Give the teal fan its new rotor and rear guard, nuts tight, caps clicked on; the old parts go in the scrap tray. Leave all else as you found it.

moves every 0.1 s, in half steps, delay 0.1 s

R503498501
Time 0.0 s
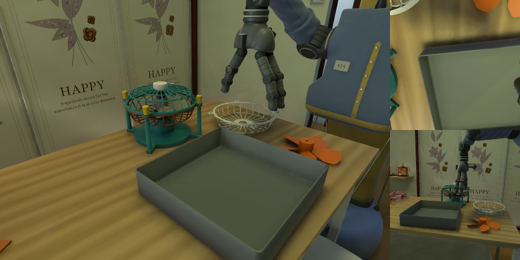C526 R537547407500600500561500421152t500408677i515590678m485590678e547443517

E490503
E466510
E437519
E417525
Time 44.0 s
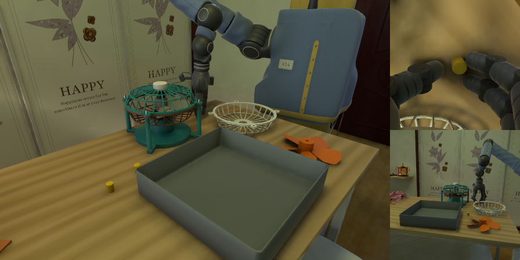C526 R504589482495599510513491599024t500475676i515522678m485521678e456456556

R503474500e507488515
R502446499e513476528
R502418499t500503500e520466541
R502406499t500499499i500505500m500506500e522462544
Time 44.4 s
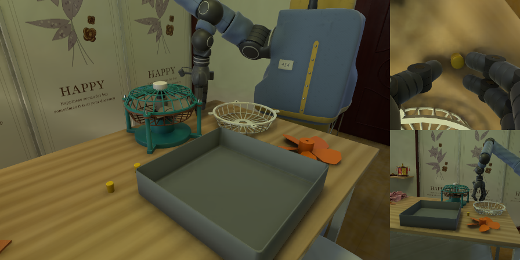C526 R504582482495599510513491599026t500473678i515522678m485521678e458453559

R498398494500504500500t500490499i500513500m500514500e527460543
R492394486500508500500t500484499i500518500m500518500e527462537
R483394475500514500500e527466527
R476400463499520498500e525470516
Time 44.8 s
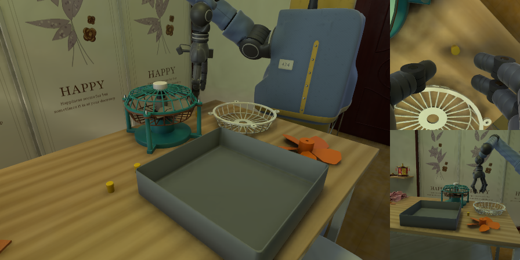C526 R502561480496599509516491598050t500462677i515535678m485535678e464445567

R472420459497522500500t500498500
R468440457497524500500
R458454444497530500500
R447460427496538501500e504494463
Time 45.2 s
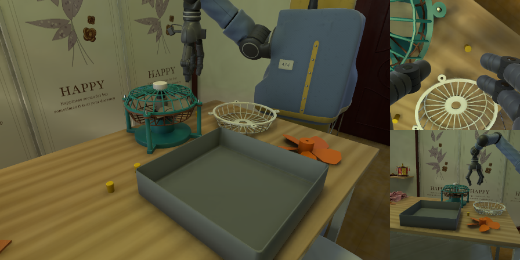C526 R496546471499600508532493594059t500459677i515540678m485540678e468440569

R438468416494544502500e505496455
R433472410493548503500e501500450
R433478410493550503500e497508446
R437484415493548503500e496510447
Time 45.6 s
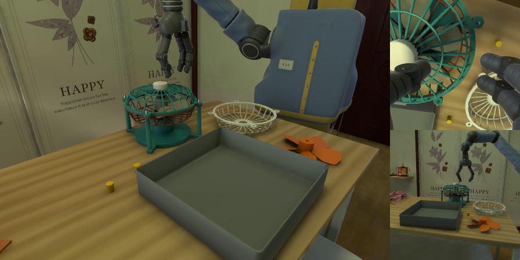C526 R482539454500600504561496579059t500459677i515540678m485540678e470438560

R449492430493538503500e495512455
R463494450494526502500e495510468
R483496475497514503500
R497496493
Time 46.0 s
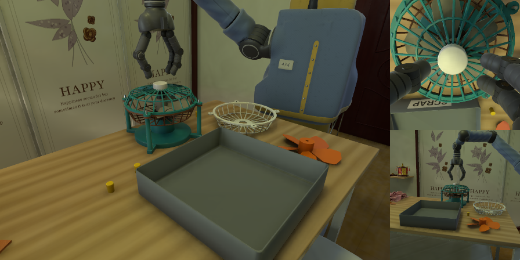C526 R472538441501600501578499562059t500459677i515540678m485540678e469439550

hold
R503498500
R503500500498500501500
hold
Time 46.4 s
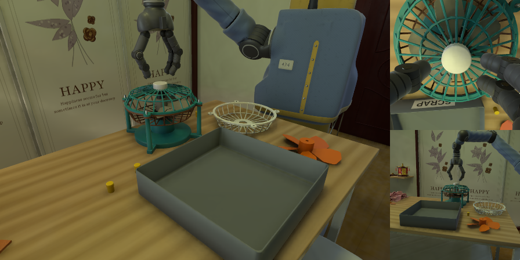C526 R472538440500600500579500562059t500459677i515540678m485540678e470439549

R501508502
R503526503
R503538503
R501538502498502501500
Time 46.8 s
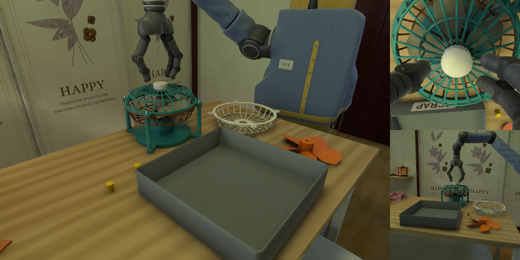C526 R471542441500600500579500562059t500459677i515540678m485540678e468441550

R503526500
hold
R504500499
R503496500
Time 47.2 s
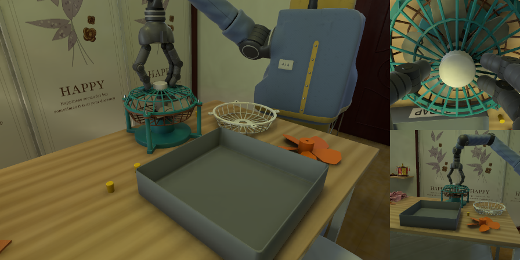C526 R471547441499600500579501561059t500459677i515540678m485540678e466444550

Rt500505500i500495500m500495500
hold
Rt500505500i500495500
Rt500505500i500495500m500495500
Rt500505500i500495500m500495500
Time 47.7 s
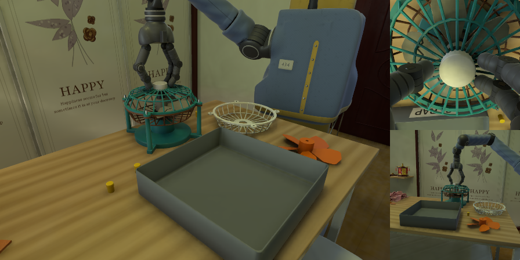C526 R471547441499600499579501561050t500463677i515536678m485536678e466444550

Rt500505500i500495500
Rt500505500i500495500m500496500
Rt500505500i500495500m500496500
Rt500505500i500495500m500496500
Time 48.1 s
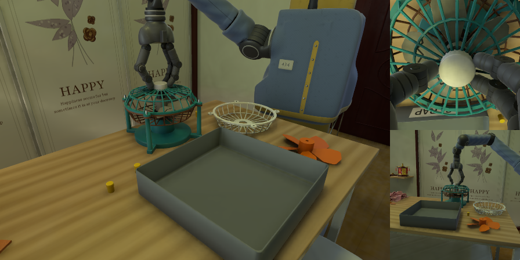C526 R471547441499600499579501561040t500469677i515531678m485531678e466444550

Rt500503499i500498500m500498500
Rt500511497i500492498m500493498
Rt500518494i500487496m500487496
Rt500520493i500484495m500485496
Rt500520492i500484495m500484495
Rt500520493
Rm500485496
hold
R503482500
R503458500e513484503
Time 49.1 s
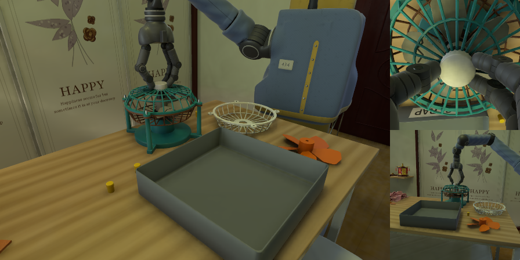C526 R471547441499600500579501561034t500472676i515529678m485529678e466444550

R497440493500506500500e519476498
R485438484500516500500e519480485
R468454469500528500500e515490470
R452478456500542500500e522486454
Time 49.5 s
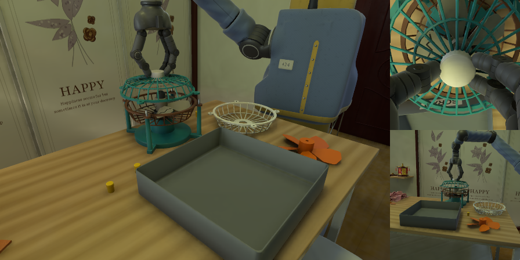C526 R469536438500600499584501555034t500472676i515529678m485529678e469440549

R441494445501552502500e524488440
R438496442500556503500e515502432
R437496440500558503500e503518431
R435498442498558501500e501526428
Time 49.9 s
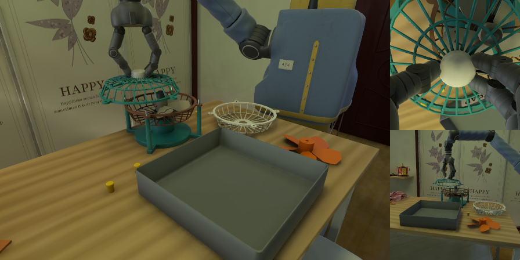C526 R456534427500600500598500521034t500472676i515529678m485529678e473438538

R434496440498558501500
R434498440500558503500e515522416
R434502440500558503500e524518412
R437508440500558503500e519530408
